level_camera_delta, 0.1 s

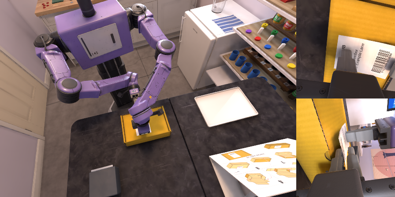R -96 666 316, 22 21 -95, 5 -98 -20, 11. L -73 672 221, -5 100 -1, -22 0 97, 0. Base. Camera 760, -6 85 52, 100 7 0

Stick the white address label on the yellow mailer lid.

R495495523 L500490500501500500500 B500500500
